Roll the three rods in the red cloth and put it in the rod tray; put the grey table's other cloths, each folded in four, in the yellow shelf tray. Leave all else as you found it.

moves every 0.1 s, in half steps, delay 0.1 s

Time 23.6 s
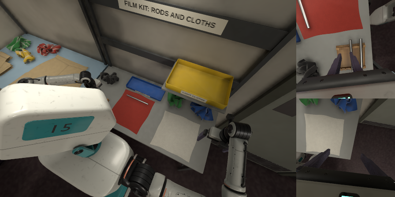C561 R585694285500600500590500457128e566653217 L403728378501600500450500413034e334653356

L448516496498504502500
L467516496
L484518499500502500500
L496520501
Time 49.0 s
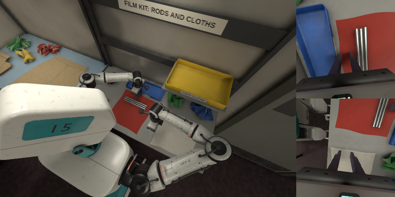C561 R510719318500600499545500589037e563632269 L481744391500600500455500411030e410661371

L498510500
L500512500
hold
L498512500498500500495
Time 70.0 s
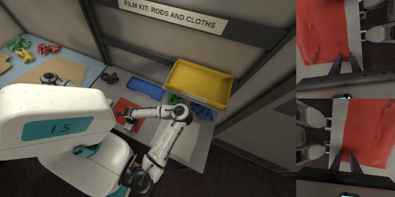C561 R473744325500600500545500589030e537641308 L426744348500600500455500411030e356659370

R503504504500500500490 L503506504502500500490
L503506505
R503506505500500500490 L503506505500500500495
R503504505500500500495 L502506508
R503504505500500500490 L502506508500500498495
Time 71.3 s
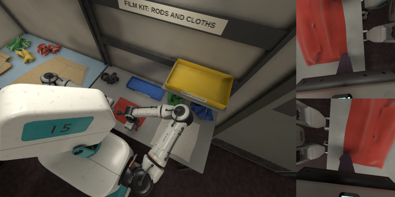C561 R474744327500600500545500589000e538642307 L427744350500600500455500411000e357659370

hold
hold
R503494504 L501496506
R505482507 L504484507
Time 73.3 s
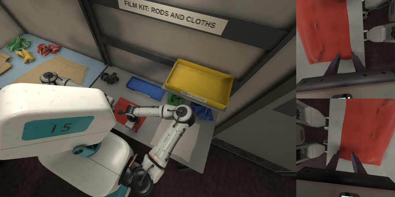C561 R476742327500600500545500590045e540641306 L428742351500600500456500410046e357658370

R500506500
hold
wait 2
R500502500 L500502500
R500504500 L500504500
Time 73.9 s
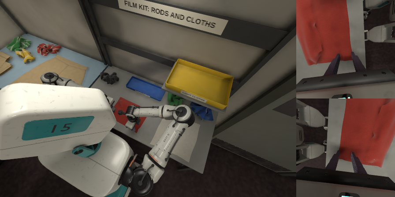C561 R476743327500600500545500590045e540642306 L428744351500600500456500410046e357659370

R500506500 L500506500
R500508500 L500506500
hold
R500506500500500500497 L500506500500500500496
hold
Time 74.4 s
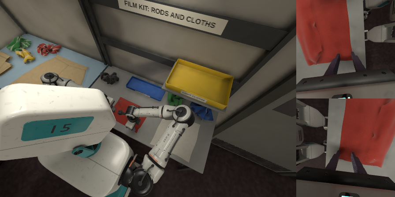C561 R476744327500600500545500589045e539642306 L428744351500600500455500410046e357659370

hold
hold
R500504502
R500504502500500500497
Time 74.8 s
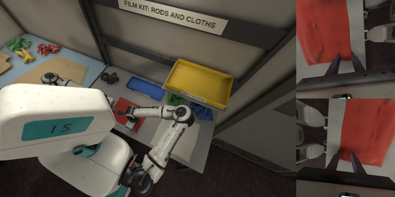C561 R476744327500600500545500589043e539642306 L428744351500600500455500410043e357659370

R500506500500500500490
hold
R500506500500500500509
hold
R500504500
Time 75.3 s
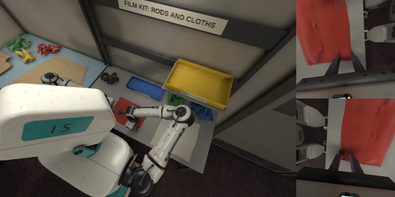C561 R476744327500600500545500589033e539642306 L428744351500600500455500410043e357659370

hold
R502504500500500500497 L500504502500500500496
hold
L500506502
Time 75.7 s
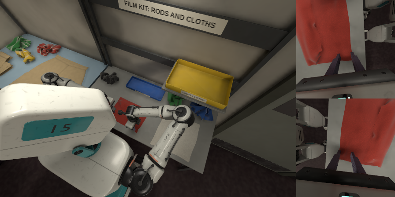C561 R476744327500600500545500589042e539642306 L428744351500600500455500411042e357659370

R502506500
L500506502500500500497
hold
hold
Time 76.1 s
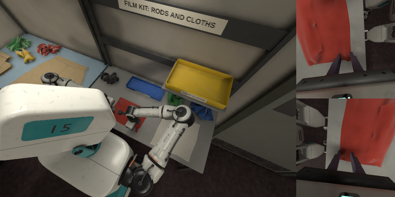C561 R476744327500600500545500589039e540642306 L428744351500600500455500411036e357659370

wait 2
R502504502 L500508500
L500508500500500500503
hold
R500506500 L500506500
hold
L500506500500500500497
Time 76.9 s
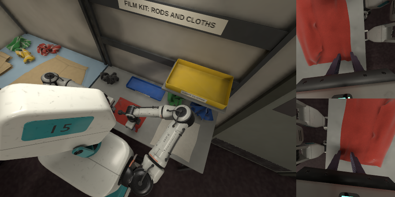C561 R476744327500600500545500589039e539642306 L428744351500600500455500411039e358659370

L500508500
hold
L500508500500500500509
L500506500
hold
L500508500
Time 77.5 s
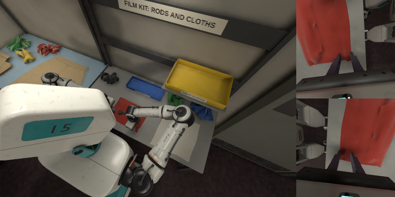C561 R476744327500600500545500589039e539642306 L428744351500600500455500411038e358659370

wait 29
R502504500500500500496 L498508500500500500497
R502506502
hold
L500508502
L500508502500498500497
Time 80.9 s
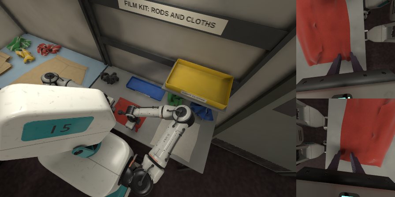C561 R476744327500600500545500590035e540642306 L428744351500600500455500411035e358659370

hold
R500504502500500500496 L498508500500500500497
hold
R502506502 L500508502
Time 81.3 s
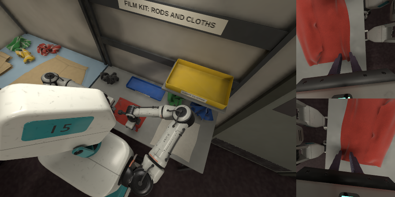C561 R476744327500600500545500590031e540642306 L428744351500600500455500411030e358659370

hold
hold
hold
hold
hold
hold
R502504502
hold
hold
R500506502
hold
hold
hold
hold
R502504502
hold
hold
R500506502
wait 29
R500508502500500500496 L498506502500500500497
L498508502
R502506502 L500508502
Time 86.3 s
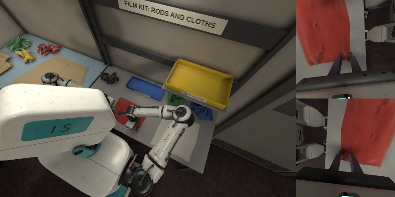C561 R476744328500600500544500590031e540643306 L428744352500600500455500411030e358659370

hold
hold
hold
R500506502500500500496 L498508502500500500496
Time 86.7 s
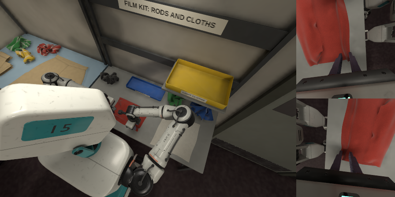C561 R476744328500600500544500590028e540643306 L428744352500600500455500411027e358659371

hold
R502506502500500500497
L500508502
R502506502500500500497 L500508502500498500496
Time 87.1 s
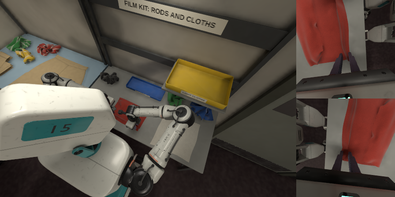C561 R476744328500600500544500590021e540643306 L428744352500600500455500411024e358659370

hold
L498508502500500500497
hold
R502506502500502500497 L498508502500500500497
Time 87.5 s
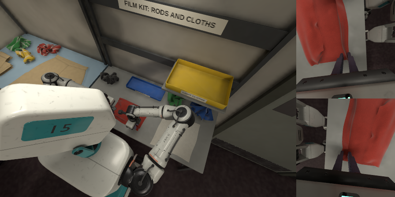C561 R476744328500600500544500590019e540643306 L428744352500600500455500411018e358659370

hold
R502506502500500500495 L499508504500500500496
hold
R503506504500500500494 L499508504500500500493
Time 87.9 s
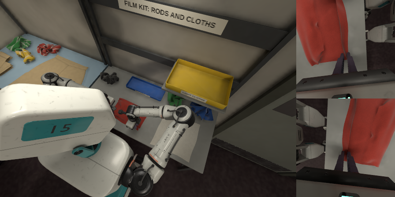C561 R476744328500600500544500590012e540643306 L429744352500600500455500411013e358659370

R503506504500500500494 L501506504500500500493
R503506505 L501508504
hold
R503508504
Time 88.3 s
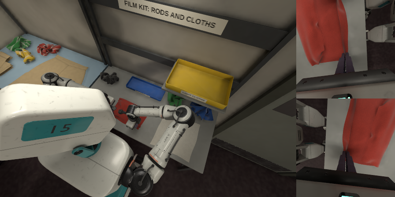C561 R476744328500600500544500590004e540643306 L429744352500600500455500411004e358659370

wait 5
Re508526498
Re517548495
Re519558492
Re518560490
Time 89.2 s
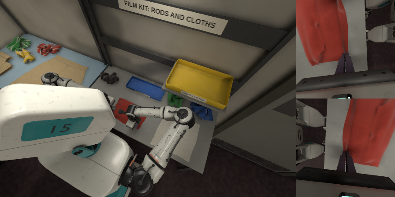C561 R476744328500600500544500590004e542647305 L429744352500600500455500411004e358659370

R503500504e513546491 L501502504
R504486507e505514495 L502486508
R504468511500502498495e504488497 L504468511500498500495e498488500
R506454511e500488498 L506454511e500480500
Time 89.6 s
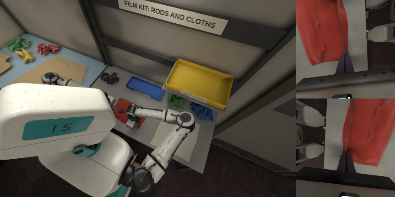C561 R477743329500600500544500590003e545655304 L429743353500600500455500411003e358658370

R507452515e503474495 L507452513498500500500
R510458518497500496500 L510458518495500497500
R510466520493500495500 L510466520493500495500
R509470523493500493500 L511470522493500495500
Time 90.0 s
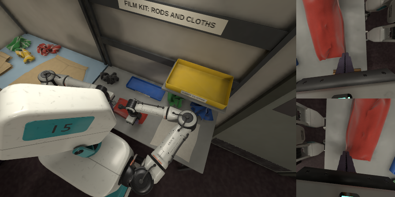C561 R479733332501600499545500589002e545650303 L431733356501600498456499410002e356654370

R513472526493500493500 L511472524493500495500
R513476526493500493500 L514476528493500493500
R514480528493500493500 L514480530493500493500
R514482530493500493500 L514484530493500493500
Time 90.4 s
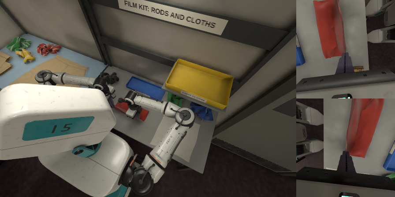C561 R481726338506600493545504589002e541647306 L433726362505600493456496410002e355653369

R514484532493500493500 L514486530493500493500
R516488531492500491500e471486518 L516486531492500491500
R517490533492500491500e467482519 L519488535490500492500
R518492537492500491500e467490519 L518494537490500492500
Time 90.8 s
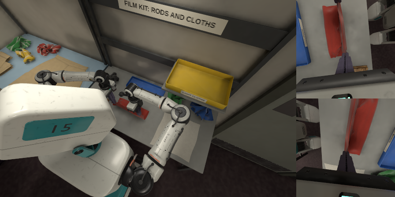C561 R484723344511598486545507589002e536645309 L436723368511599486455493411002e355653369

R520498539490500492500e464500522 L518500537490500492500
R521508543488500490500 L520506541490500490500
R523516544487500488500 L521514545487500488500
R523522544487500488500 L521522545487500488500
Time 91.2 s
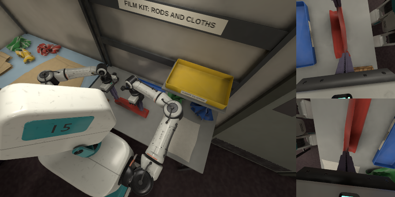C561 R489722353517596478546512588002e528645314 L441722377517596478454488412002e357655370

R520526541487500488500 L518526541488498490500
R517528535490498490500 L517528533490498492500
R514530530492498491500 L514532528492500491500
R513534522494500491500 L511532524492500491500
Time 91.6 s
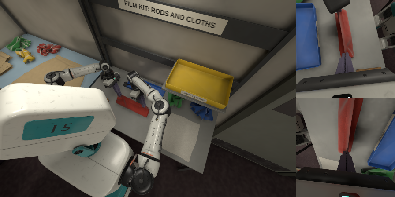C561 R493727362524592468547517586002e515652320 L445728386524592469454483413002e362660372

R512534518495500493500 L508532521493500493500
R509532516497500495500 L507532515
R507530513 L506530511500500498500
R506530509500498498500 L504530509500500498500
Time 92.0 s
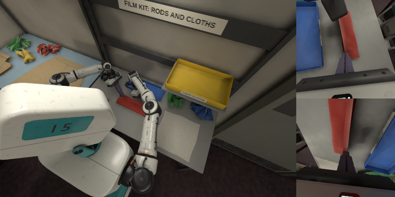C561 R495734366528589464548520585002e504659322 L447735390528589464453480414002e366665373

R503524505 L501524506
R500512502500500498500
R502504500
hold
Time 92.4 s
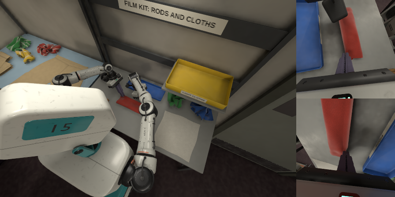C561 R496739367529588463548519586002e500663323 L448740391529588464452480414002e368667373

hold
R500500500502500500510 L500500502500500500510
R500500500504498499518 L500500502502498500518
R500502502504498499500 L502500502504498497500e492492500
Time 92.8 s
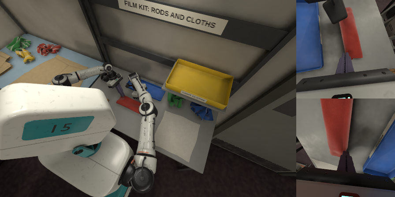C561 R496739367530588464548519586002e500663323 L448740391529589464452481414002e368667373

R501502504504498497500 L501500504505498497500
R504502509508498498500 L504500509510498498500
R507502515512498500500 L507502513512498500500
R510504520515498501500 L512504520514498499500
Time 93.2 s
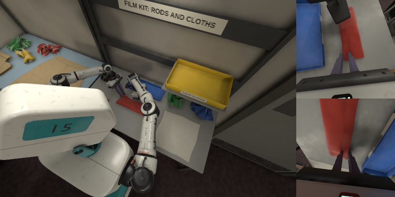C561 R496740368532589468547514587020e503662322 L448740392531590469454486413020e366666372

R511504524514496499500 L513504524514498499500
R513502526514498497500 L513502526514498499500
R514500528512498498500 L514500528512498498500
R513500524510498498500 L511500524509498496500
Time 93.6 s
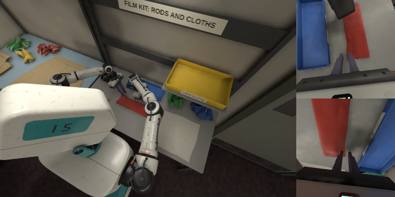C561 R499740373533592479545504589020e507660322 L451740397532592479455495411020e366665373

R508498519510498498500 L508498521509498496500
R503490514 L504488511
R500478508500500502500 L502476508500500502500
R495468505499500504500 L497468505499500504500
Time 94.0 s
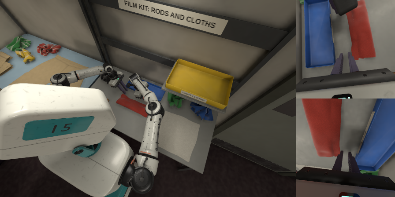C561 R501739378534593485544498590020e508659322 L453739402534593485456502410020e367664373

R494462501499500504500 L495464503499500504513
R493462483501500506500e533464491 L489464498502500508500
R486462462504500509500e562456484 L487470495504500511527
R479464437505502513500e582456471 L483474487505500513500
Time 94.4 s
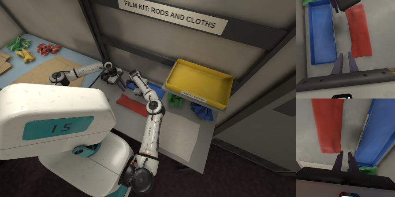C561 R499732377531594485544500590020e511654321 L451732402531594485456500410020e367660373

R473466418505502513500e586460462 L480476480505500513524
R474470409505500513500e580466460 L482478479507500513500
R476476411505500513505e569474460 L484482479506502511505
R486484421503500514500e563484459 L488488482504502509500
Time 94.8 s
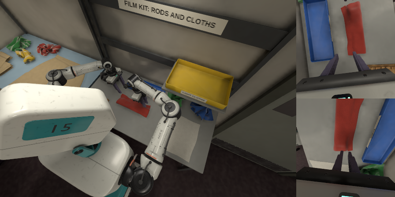C561 R494724361522597490544499590020e529645313 L448726399521597489456500410060e366656373

R498488429502500512510e555490460 L491492484502500508505
R508490429502502510500e558492454 L495494485501500506500
R516490427502502510505e561496447 L493494485503500505505
R526492425502500512500e565498436 L493494485503500505500
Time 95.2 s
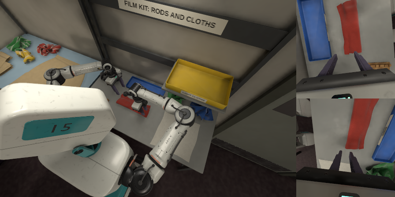C561 R493721345514599494544499590030e543642304 L445724395516598491456499410070e365653373

R536494424502500512506 L494496489503500505505
R544494424502500510500 L496496489501500506500
R550496425502500510505 L496496489502500508505
R557498426504500509500 L494498489504500507500
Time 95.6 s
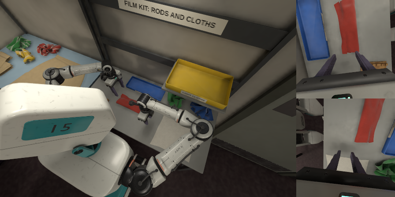C561 R501719328506600497544500590041e557642287 L444723392512599494456499410080e365652373

R559498429504500509500 L496500491503500505500
R538498456
hold
L498500502
